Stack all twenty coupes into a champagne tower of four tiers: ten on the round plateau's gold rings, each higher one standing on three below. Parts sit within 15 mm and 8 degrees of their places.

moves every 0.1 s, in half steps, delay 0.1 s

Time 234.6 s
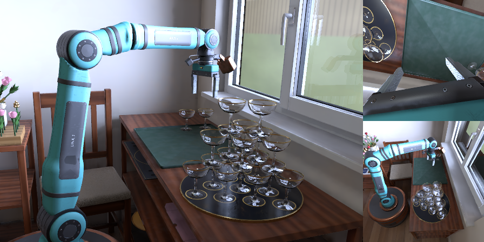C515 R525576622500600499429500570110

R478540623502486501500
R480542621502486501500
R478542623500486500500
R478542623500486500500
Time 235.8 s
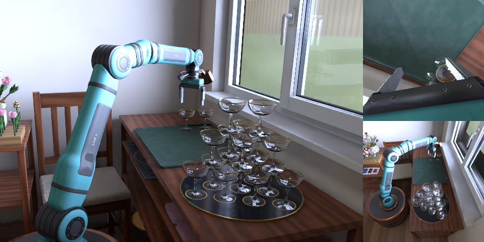C515 R514600689500600500414500551110

R479536609500492500500
R482530593502494501500
R487522567502496501500
R491514545502496501500
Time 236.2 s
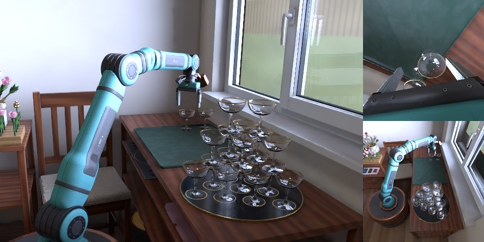C515 R511607708500600499411500546110

R494504521
R498500508
hold
hold
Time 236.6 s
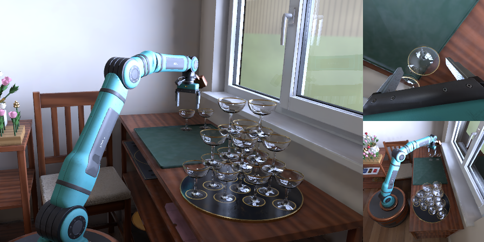C515 R511608712500600500411500545110

hold
R498512499
R498526499
R498540499
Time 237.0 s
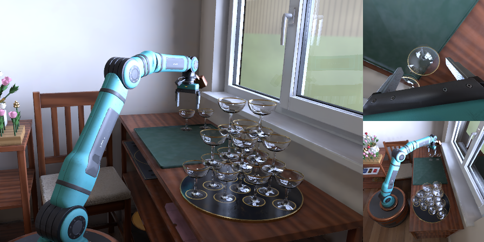C515 R511609712500600500411500545110

R497540497
R499532498
R499522498
R498510499
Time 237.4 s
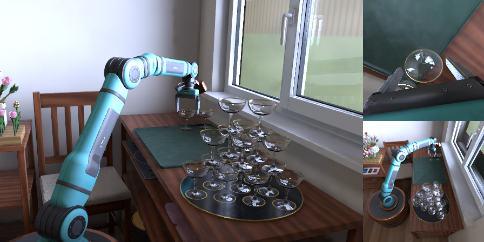C515 R511617712500600500411500545110

hold
hold
R499496498501500498473
hold
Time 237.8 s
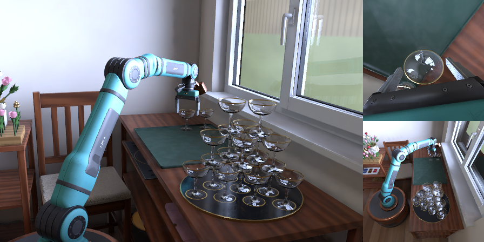C515 R511618712500600500411500545098

hold
hold
R496490499
R497480497500500500496
R501464484
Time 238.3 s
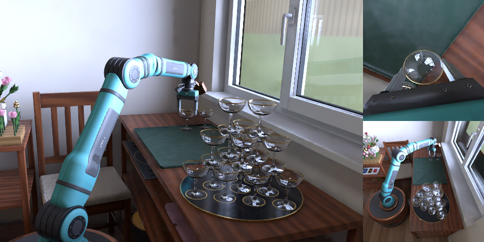C515 R511617712500600500411500545087

R509448461500498500500
R517438432
R523434405500496500500
R526436389500494500500
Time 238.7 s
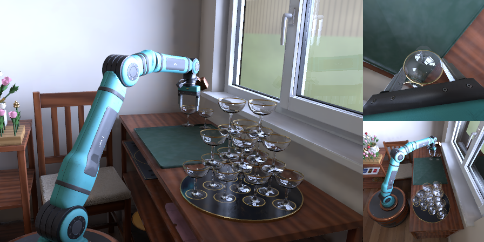C515 R513609705500600500410500544087

R528438379500494500500
R529442377500494500500
R531444376500494500500
R529446375498492499500
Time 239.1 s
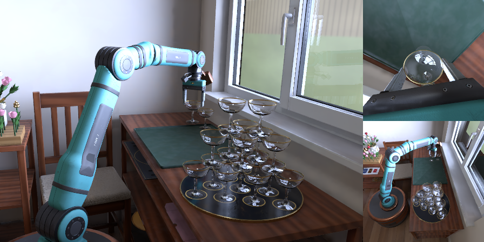C515 R518599683500600501409500541087

R529446375498490499500
R529448375498490499500
R531448376500492500500
R532450374500492500500
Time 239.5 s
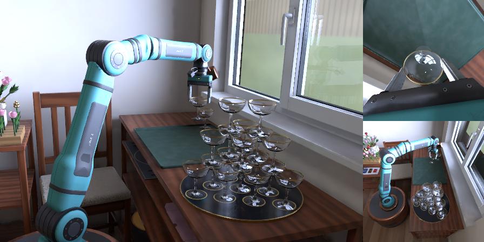C515 R525589658500600500406500535087

R530448373500492500500
R530450373499490498500
R530450373499490498500
R532452374498490499500
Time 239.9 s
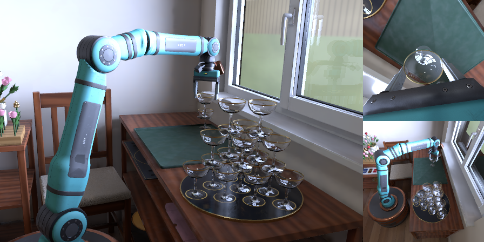C515 R531581636500600500404500530087

R532450374500490500500
R532452374500490500500
R530452373500490500500
R530454373498492499500
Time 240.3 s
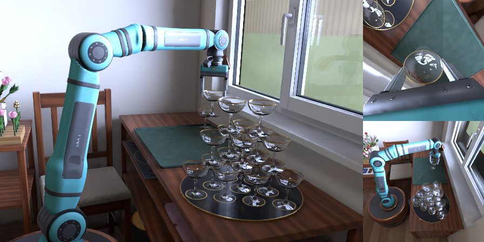C515 R537572613500600501403500523087

R530454373498492499500
R532454374498492499500
R530454371500490500500
R530454371500490500500
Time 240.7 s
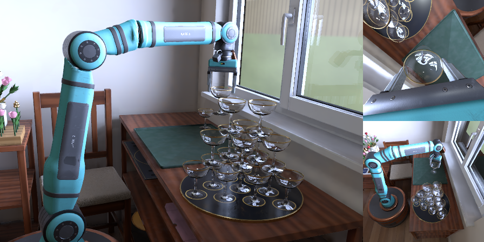C515 R543565591500600501402500518087

R530456371498492499500
R532458372498492499500
R532462372498492499500
R533466370500492500500
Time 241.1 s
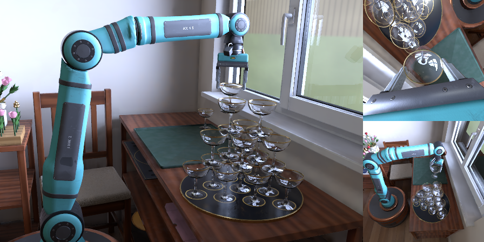C515 R549558568500600501401500513087

R532470368498494499500
R532482374498494499500
R528496387
R520508414498496499500
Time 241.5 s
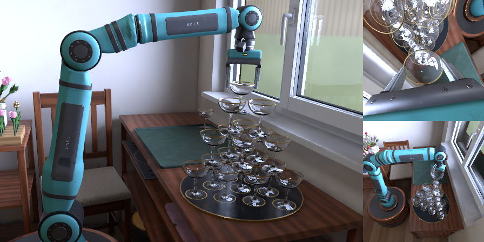C515 R555555546500600501400500509087

R512518445
R505518474
hold
R499502498
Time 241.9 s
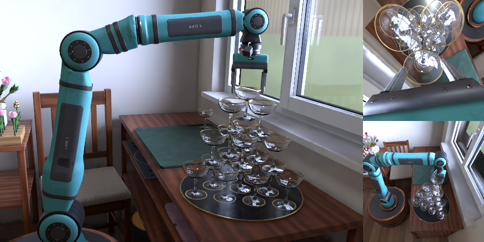C515 R557558539500600500400500508087

hold
hold
hold
R498510499
R499520498
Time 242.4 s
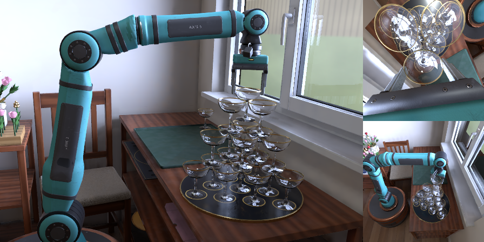C515 R557558539500600500400500508087

R499528498
R499522498
R496516499
R496510499
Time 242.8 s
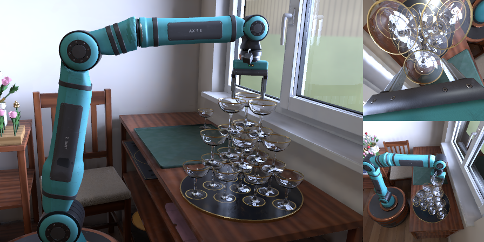C515 R557563539500600500400500508087

hold
R498500499502500501515
hold
hold
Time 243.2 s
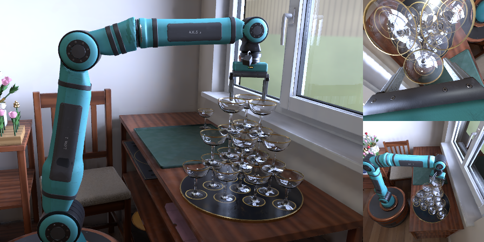C515 R557564539500600500400500508102

hold
R496496499
R496486499
R496472499
R497448497
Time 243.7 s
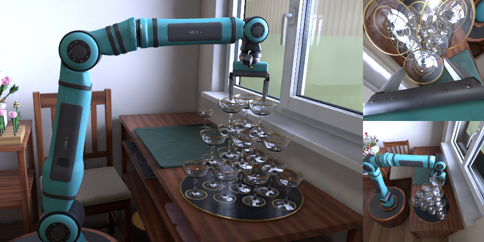C515 R557562539500600500400500508102

R498430499
R497428512501498498500
R495440532501494498500
R490466564500490500500
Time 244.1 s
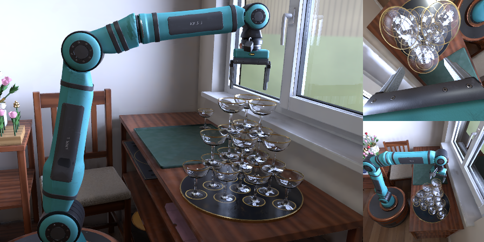C515 R556551541500600501400500506102

R489488590500486500509
R486510615500482500500
R484520622500478500500
R482526628500474500500
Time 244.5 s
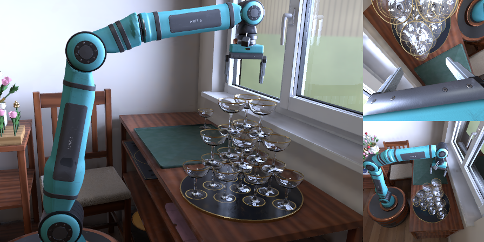C515 R555551556500600500400500498110

R483530626500472500500
R485534627502472501500
R485538627502472501500
R485540627502470501500
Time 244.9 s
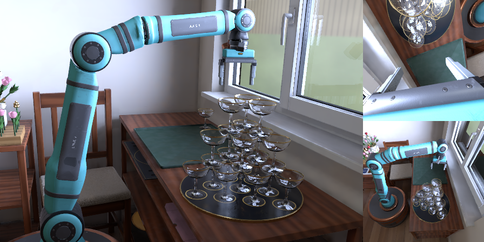C515 R552558582500600500402500479110

R483538626502468501500
R483538624502468501500
R485540625502468501500
R485540625502468499500
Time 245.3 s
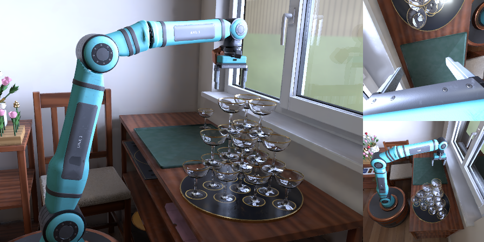C515 R550565605500600500408500460110

R485542625502466499500
R484542622500466500500
R484542622500466500500
R485542625500466500500
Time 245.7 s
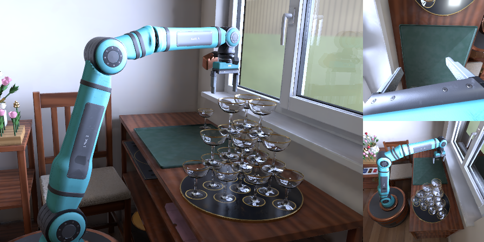C515 R547573627500600500419500442110

R485542625502466501500
R486542623502466501500
R486544623502468501500
R484544622502468501500
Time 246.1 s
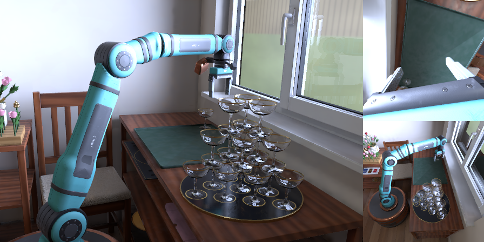C515 R545581650500600500433500426110

R483544624502468501500
R484544622500468500500
R484544622500470500500
R484544622500470500500
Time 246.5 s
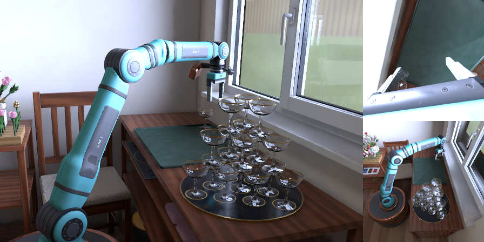C515 R543590672500600500449499414110

R483544624502472501500
R486544623502472501500
R486544623502474501500
R486544623502476499500
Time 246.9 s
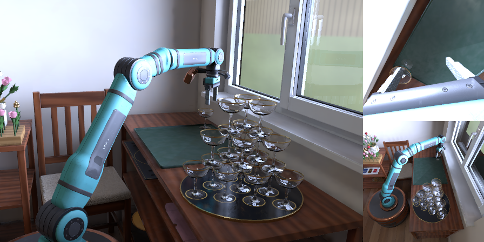C515 R540598695499600500465500407110

R484544620501478498500
R485540610501480498500
R488534594500484500500
R491524568502490501500
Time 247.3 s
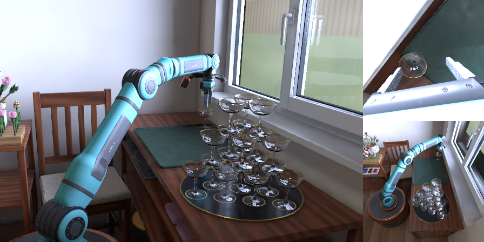C515 R538606715500600500477500403110

R494514544502494501500
R494504521
hold
hold
